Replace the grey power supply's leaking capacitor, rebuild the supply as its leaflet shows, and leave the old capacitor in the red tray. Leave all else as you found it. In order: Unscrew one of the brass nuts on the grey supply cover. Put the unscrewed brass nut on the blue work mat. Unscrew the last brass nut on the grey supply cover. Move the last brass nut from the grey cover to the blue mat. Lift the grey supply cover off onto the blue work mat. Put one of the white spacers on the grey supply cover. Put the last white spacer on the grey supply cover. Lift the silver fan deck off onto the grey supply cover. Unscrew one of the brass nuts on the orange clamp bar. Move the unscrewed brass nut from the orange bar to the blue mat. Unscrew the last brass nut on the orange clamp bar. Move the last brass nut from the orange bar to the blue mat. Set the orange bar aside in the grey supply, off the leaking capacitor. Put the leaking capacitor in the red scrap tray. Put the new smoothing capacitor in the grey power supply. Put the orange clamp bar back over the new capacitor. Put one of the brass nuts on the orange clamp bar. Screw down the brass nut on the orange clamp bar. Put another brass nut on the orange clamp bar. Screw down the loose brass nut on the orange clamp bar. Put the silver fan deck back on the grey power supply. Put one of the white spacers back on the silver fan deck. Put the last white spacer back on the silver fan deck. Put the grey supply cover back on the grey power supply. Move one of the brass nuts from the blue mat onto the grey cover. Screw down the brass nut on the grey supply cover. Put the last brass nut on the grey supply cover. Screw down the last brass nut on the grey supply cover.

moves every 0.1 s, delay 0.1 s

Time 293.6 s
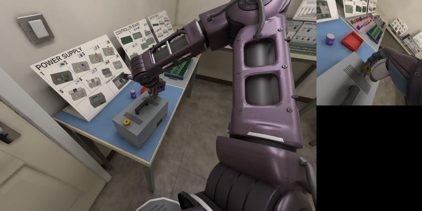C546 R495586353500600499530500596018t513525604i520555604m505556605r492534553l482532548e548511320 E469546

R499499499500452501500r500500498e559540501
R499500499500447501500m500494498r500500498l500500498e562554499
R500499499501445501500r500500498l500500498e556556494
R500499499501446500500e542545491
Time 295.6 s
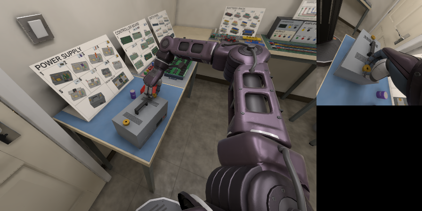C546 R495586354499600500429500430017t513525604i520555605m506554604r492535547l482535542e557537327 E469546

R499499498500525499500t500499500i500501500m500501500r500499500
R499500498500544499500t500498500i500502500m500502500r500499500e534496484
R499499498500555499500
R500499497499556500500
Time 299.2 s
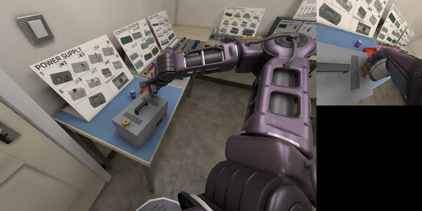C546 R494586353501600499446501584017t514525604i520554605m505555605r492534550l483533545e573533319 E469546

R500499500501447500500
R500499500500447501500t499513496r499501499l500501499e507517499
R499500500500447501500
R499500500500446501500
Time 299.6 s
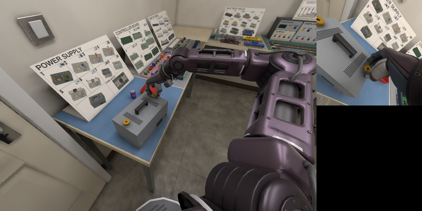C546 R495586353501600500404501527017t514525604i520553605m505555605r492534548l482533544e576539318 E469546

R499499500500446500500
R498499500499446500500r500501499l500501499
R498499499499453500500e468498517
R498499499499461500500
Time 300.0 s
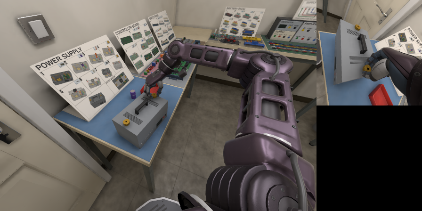C546 R495586354500600500406500465017t514525604i520554605m505555605r491535548l482534543e569540323 E469546

R498499499500467500500
R498500499500473500500e474489509
R498499498500484499500
hold
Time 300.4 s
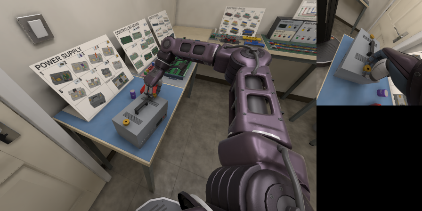C546 R495586354499600500429500430017t514525604i520553605m505555605r492535547l482535543e558537327 E469546

Rt497513496r500501499l500501500
hold
Rt498511497i499495499m500496499
R498499499500502499500t500505499i499498500m500498500
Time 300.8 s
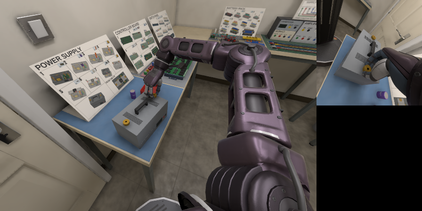C546 R495586354500600500429500429017t513525604i520553605m505555605r492536547l482535543e557537327 E469546

R498499499500505500500t501499500i500501500m500501500r500499501l500499500
R498499498500522499500t501497500i500503500m500503500
R498500499500541499500e532497485
R500500498500554500500
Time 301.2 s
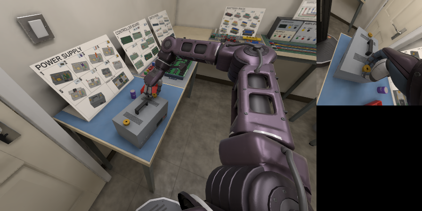C546 R495586354500600501417501444022t514522605i520556605m505557605r492535547l481535543e560537326 E469546

R500499497500558501500m500499500
R499498497500555501500
R498498498500552501500t500499500i500501500m500499500r500500501l501500501
R498499499499550501500t499499500l500500502e511499492
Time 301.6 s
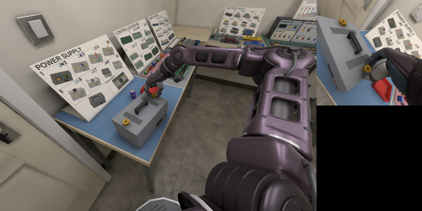C546 R495586353501600501401501516022t514522604i520557606m505557605r492535548l481534543e574535319 E469546

R499500499499549500500m500501500r500500502e506508498
R499500500500550500500l500500502e498508504
R500500501501554500500
R499498501501557500500r500500502
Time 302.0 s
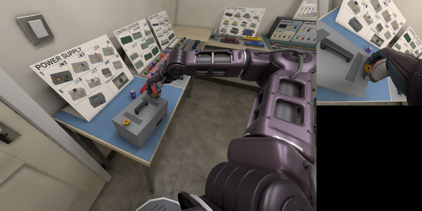C546 R495586353501600499441501581024t513521604i521558606m505558605r492535550l481534545e574536319 E469546

R498499500500558500500e462474515
R498500499500559500500r500498503l500500501e450458512
R498500500500559499500e437445505
R500498500501556499500r500499502l500500501e434446497
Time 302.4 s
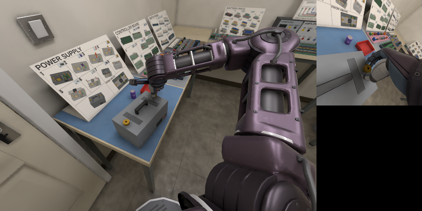C546 R494586353499600499515501599024t513521604i521558606m505558605r492533552l481534546e556522323 E469546

R501497500501538499500r500500502l501499503e454464494
R501497500501517499500
Rl501499502
hold
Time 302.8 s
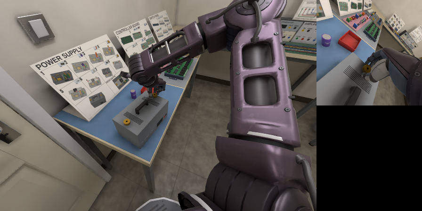C546 R495585354500600500547500588024t513521604i521558606m505558605r492533554l482533549e544512322 E469546

R499500499500500500500
Rt499505500i499494500m501495500r500500501l500500501
R499500498500499500500e499496498
Ri500494500e498493497
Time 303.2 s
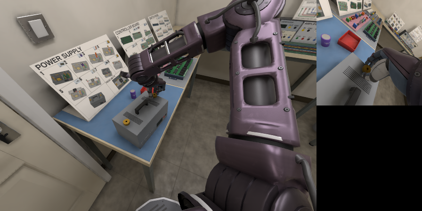C546 R495586354500600500547500588019t513523605i520555606m505555605r492533555l482533550e544512321 E469546

R500499498500498500500t500502499i500498499m500499499
Rt501508498i499495498m499497498r500501499l500500499e499495497
Rt501513496i498493497m499494497r500500497l500500498
R499499499500492500500t501514496i498492498
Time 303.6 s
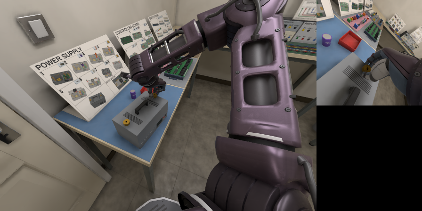C546 R495586353500600500545500589018t513524604i520554605m505555605r492534554l482533549e543510320 E469546

R499499499500481500500i499491498m500494498l501500498
R500499499500467500500r500500498l501500498
R500499498500456500500r500500498e552529500
R499499498500449500500r500500498l500500498e563549501
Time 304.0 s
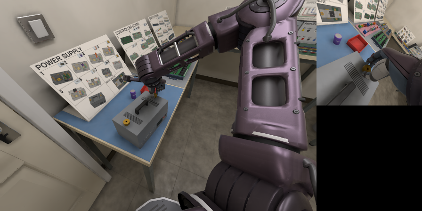C546 R495586354500600500516500599017t513525604i520554606m505554605r492533552l483533547e550511320 E469546

R499499499500446501500e561559498
R500499499500446501500r500500498l500500498e548553493
R500499499501446500500
R500499499501446500500
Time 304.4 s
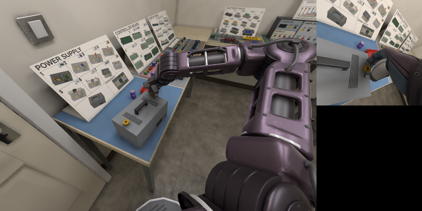C546 R495586353500600499438501579017t513525604i521554606m505555605r492533550l482533545e574534318 E469546

R499499499501447500500i498492497r500501498l500501499
R499500499501448500500e502515502
R499500499501446500500
R500499499500445500500
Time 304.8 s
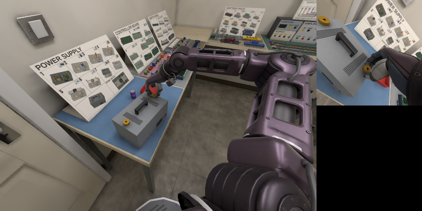C546 R495586354501600500404501528017t513525604i520554605m505554605r492534548l482534544e576538318 E469546

R499499499500445500500
R499499498500449501500r499501499l500501499e470499517
R499499498500457501500
R499499498500465500500
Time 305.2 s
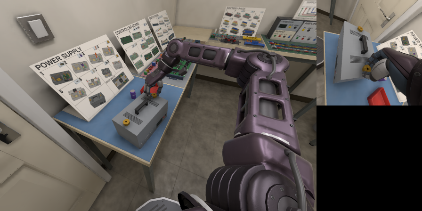C546 R495586353500600500412500453017t513525604i520554605m505554605r491535547l482535543e565540325 E469546

R499500498500470500500e474493510
R499499498500479500500t500513496r500501500e479486506
R499499498501490499500
R500499498501497499500
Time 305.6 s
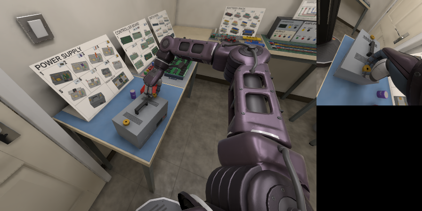C546 R495586353500600499429499430017t513524604i520553605m505554604r491535547l482535543e558537327 E469546

hold
hold
R499499498500503500500t500509498i500496499m500497499
R499499499500508500500t500501500i500499500m500499500
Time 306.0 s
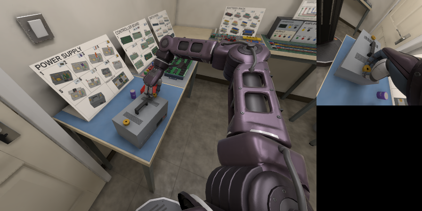C546 R495586353500600500430500429017t513524604i520553605m505554604r491536547l482535543e557536327 E469546

R499499499500526500500t500498500i500502500m500502500
R500499499501545500500t500497500i499503500m500503500e536498484
R501500498501556500500m500503500
R500499498500557500500
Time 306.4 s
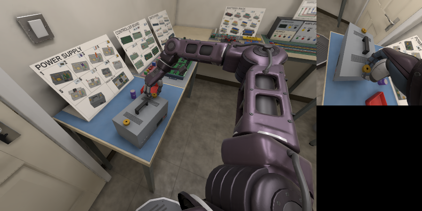C546 R495586354501600501404501473023t513521605i520556605m505556605r491536547l482535543e568536322 E469546

R499499498500555501500
R498499499500551501500
R499499498500550501500e512502492
R499499499500550500500i500501500r500500501l500500501e505510499
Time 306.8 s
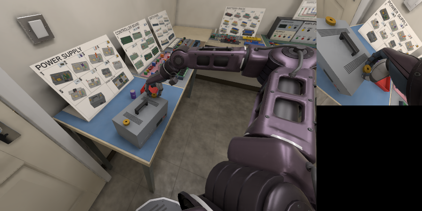C546 R495586353501600500406501535024t513521605i519557605m505557605r491536547l482535543e575534318 E469546

R499499500500551500500r500498502l500500502
R499499501500554500500
R499499500501558501500r500499502
R498500499501559500500e460473515
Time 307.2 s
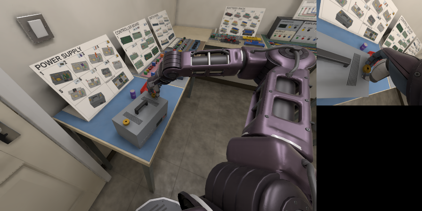C546 R495585353500600499461501592025t513520605i519558605m505557605r492534549l481535545e571533320 E469546

R498500499500559500500l500499501e447458512
R499499500500559499500r500500501e435444504
R500499500501554499500e436447496
R501498500501534499500
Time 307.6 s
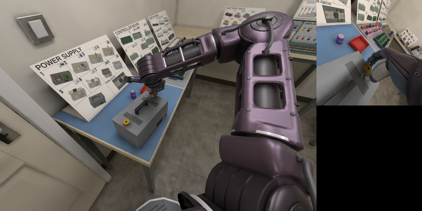C546 R495586353500600500536500593025t513520605i519558605m505558605r492534550l481534546e549516322 E469546

R501498500
R502499500500503500500
Rr500500501
Rr500500502l501499502
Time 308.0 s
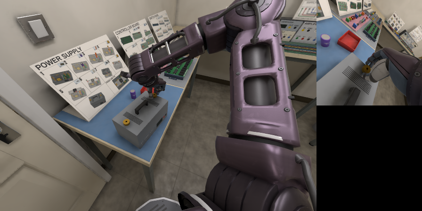C546 R495586354500600500547500588025t513520605i519558605m505557605r492534551l481534546e544513322 E469546

Rt500503500i501497500m500499501r500500505l501498504
R499499499500499500500t500505500i501495500m500496501l501499504e498496498
Rt500505500i500495500e497494497
R499499499500498500500t500501500i500494500m500494500e497493496
